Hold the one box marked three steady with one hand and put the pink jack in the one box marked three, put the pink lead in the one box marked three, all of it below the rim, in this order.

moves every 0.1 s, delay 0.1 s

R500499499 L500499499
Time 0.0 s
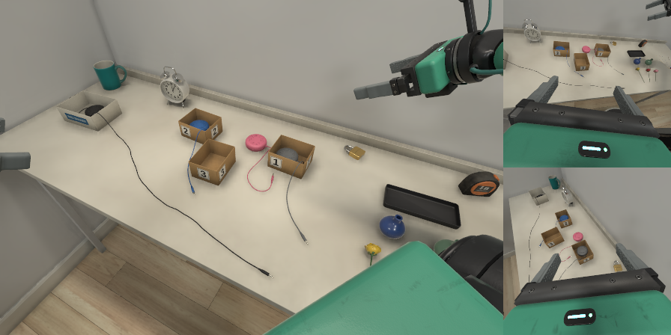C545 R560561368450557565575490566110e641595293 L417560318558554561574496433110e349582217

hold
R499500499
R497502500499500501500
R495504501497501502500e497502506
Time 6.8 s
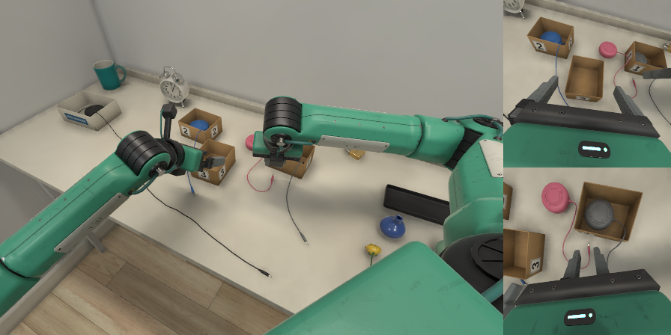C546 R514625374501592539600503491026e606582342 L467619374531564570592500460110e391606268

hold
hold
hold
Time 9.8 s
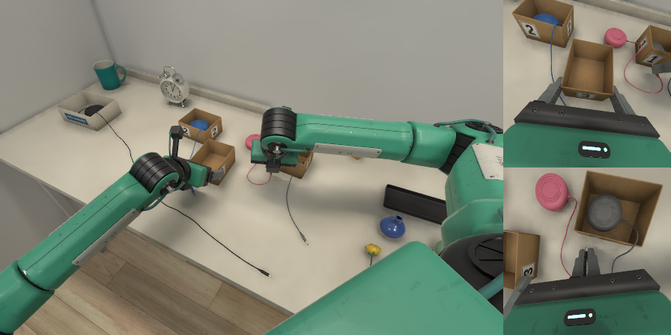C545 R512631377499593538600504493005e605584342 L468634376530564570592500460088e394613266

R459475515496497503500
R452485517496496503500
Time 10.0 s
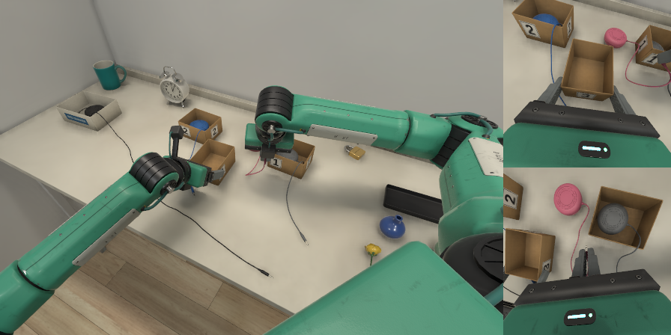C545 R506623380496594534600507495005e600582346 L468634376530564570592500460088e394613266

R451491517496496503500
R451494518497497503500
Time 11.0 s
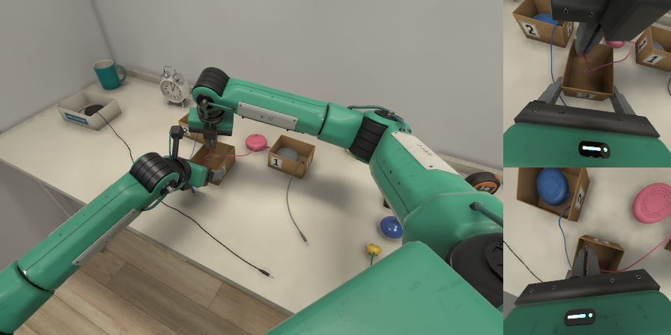C546 R469628393486596524599513503005e566588355 L468634376530564570592500460088e394613265

R500523499500500500510
R500514499500500500508
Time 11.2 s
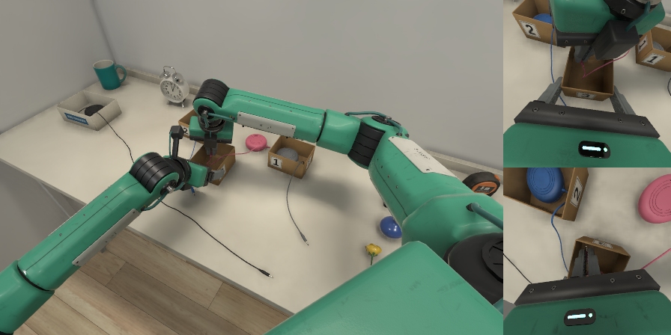C546 R469634393486596524599513503005e566590354 L468634376530564570592500460088e394613265

hold
hold
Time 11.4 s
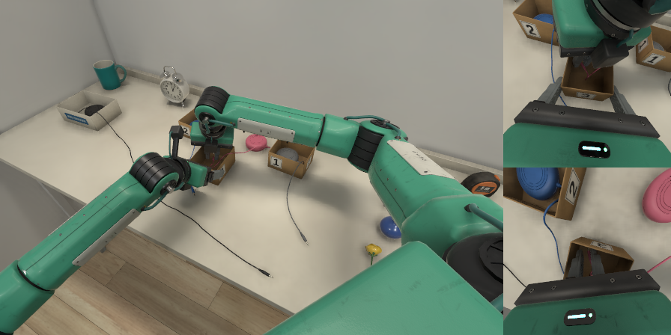C546 R469638393486596524599513503013e566592354 L468634376530564570592500460088e394613265

hold
hold
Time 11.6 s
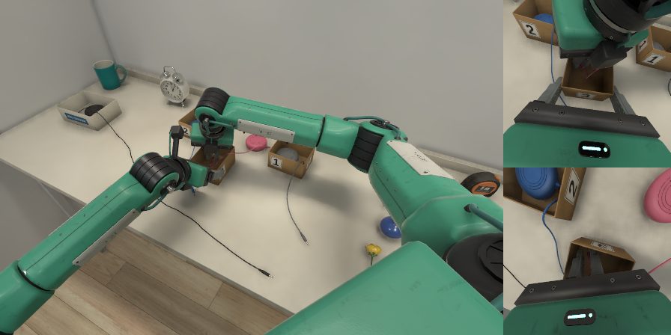C546 R469638393486596524599513503013e566592354 L468634376530564570592500460088e394613265

hold
hold
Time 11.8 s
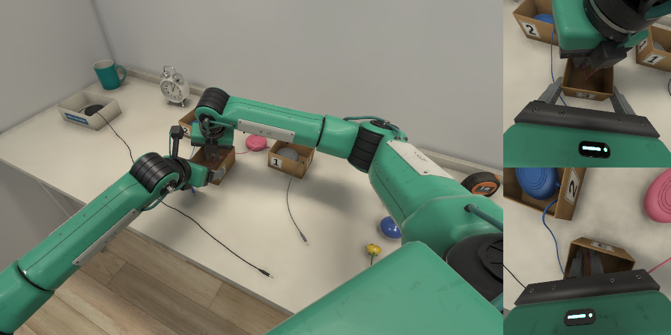C546 R469638393486596524599513503013e566592354 L468634376530564570592500460088e394613265

hold
hold
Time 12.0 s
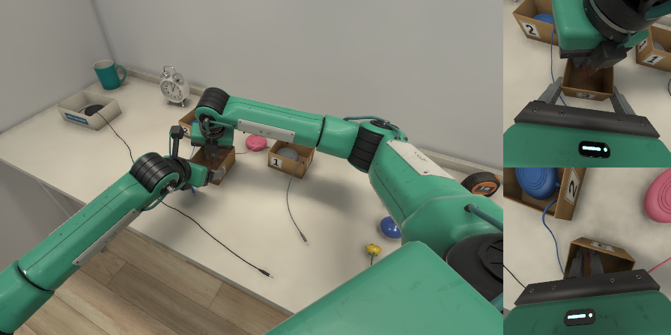C546 R469638393486596524599513503013e566592354 L468634376530564570592500460088e394613265

hold
hold
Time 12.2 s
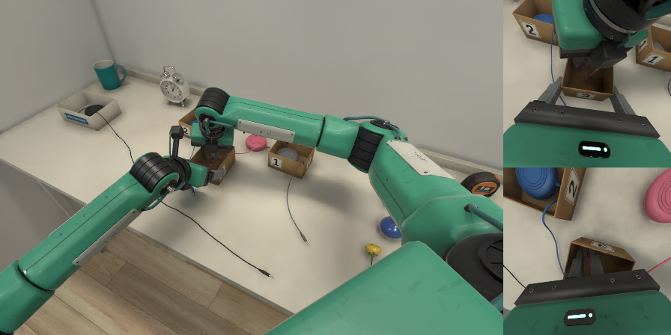C546 R469638393486596524599513503013e566592354 L468634376530564570592500460088e394613265

R500486498
R502472498
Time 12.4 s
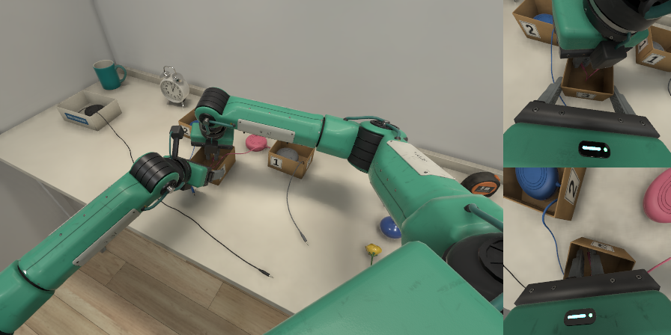C546 R469638393486596524599513503013e566592353 L468634376530564570592500460088e394613265

R504457498
R508453499500499500526
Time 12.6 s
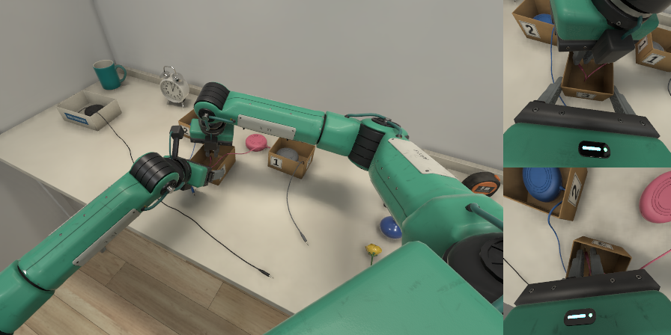C546 R469633393486596524599513503013e566590354 L468634376530564570592500460088e394613265

R519463507501490499500
R532480516502480497540
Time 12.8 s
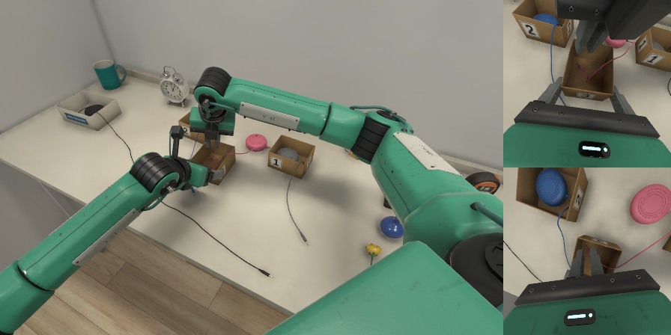C546 R471623393486596524599514503021e568586355 L468634376530564570592500460088e394613265

R542492523503475496527
R545499524504473495525
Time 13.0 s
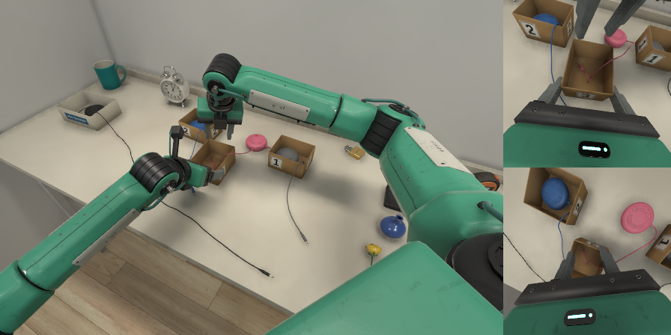C545 R477619397485596523598512517060e573583355 L468634376531564570592500460088e394613266

R545505524504472495500
R543508522503473495505
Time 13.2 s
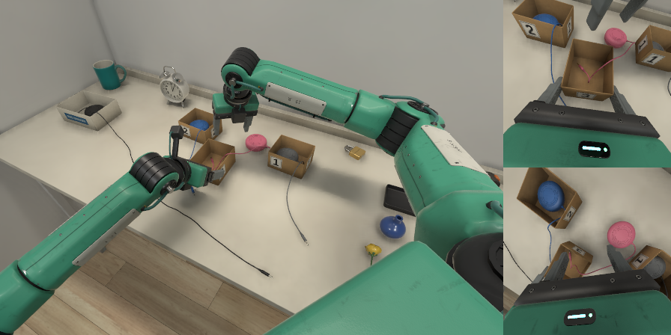C546 R486619402483596523593508536084e581581354 L468634376530564570592500460088e394613265

R536510518503478496500
R526509513503483497500
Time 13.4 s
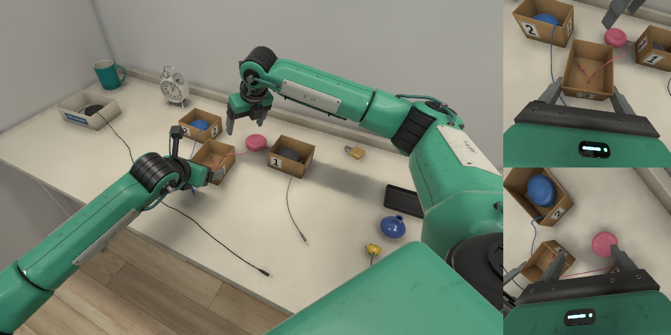C546 R495620407482596522584503554089e587580352 L468634376530564570592500460088e394613265

R514505506502491498500
R504501501500497499500
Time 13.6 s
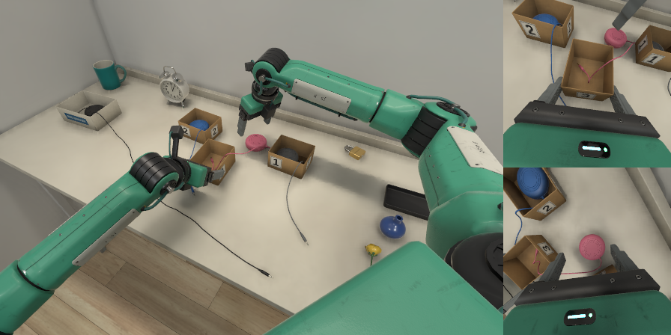C546 R501623410482596521577501564089e591579351 L468634376530564570592500460088e394613265

hold
R499499498500500500500
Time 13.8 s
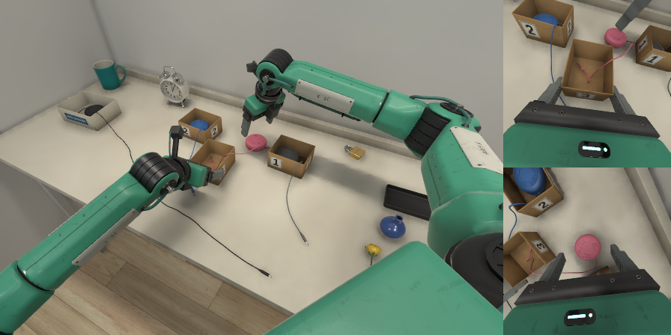C546 R502623411482596521575500566089e592579350 L468634376530564570592500460088e394613265

R500500498
R500510499
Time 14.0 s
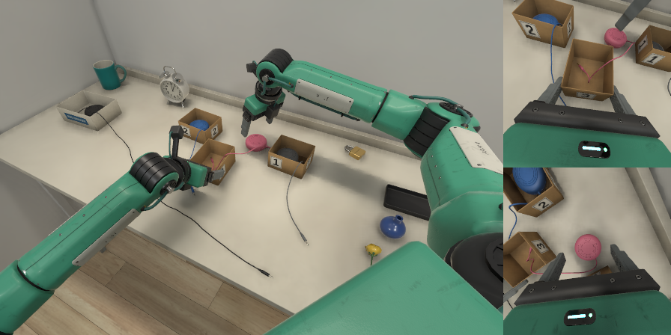C546 R502623411482596521575500566089e592579350 L468634376531564570592500460088e394613265

R499521500
R498527499
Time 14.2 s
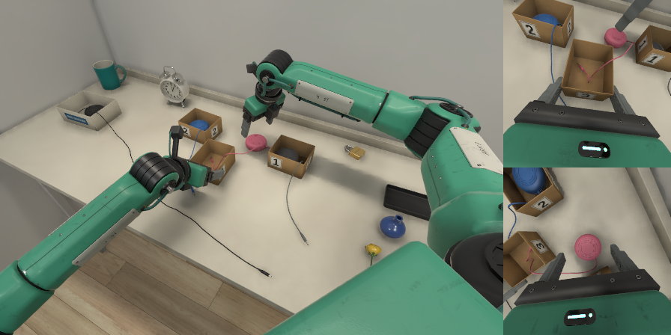C545 R502625411482596521575500566089e592580350 L468634376530564570592500460088e394613265

R498526499
R499523499
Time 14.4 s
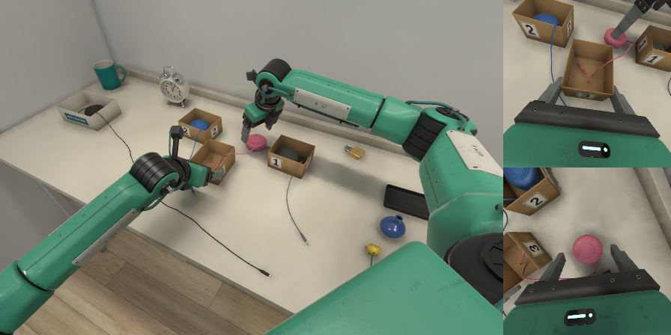C546 R502631411482596521575500566089e591582350 L468634376530564570592500460088e394613265

R499519500
R499511499
